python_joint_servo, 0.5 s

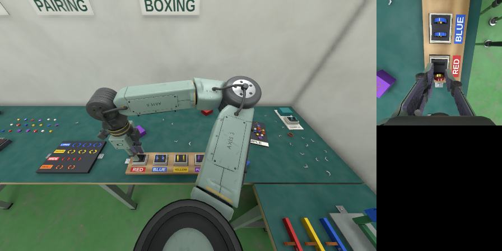R joints 30 108 -79 127 -69 91 8, 518 210 61, 0 -5 -100, -100 -1 0, 23. Torso joints 573. Base. Head 0 45. Camera 237 0 505, 71 0 -71, 0 -100 0
arm.servo_j([0.517, 1.882, -1.378, 2.217, -1.205, 1.582, 0.138])
arm.gripper.move(0.023)
torso.move(0.573)
base.move(0.000, 0.000, 0.000)
head.move(-0.002, 0.785)

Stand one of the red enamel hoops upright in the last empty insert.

arm.servo_j([0.503, 1.875, -1.411, 2.219, -1.225, 1.576, 0.140])
arm.gripper.move(0.021)
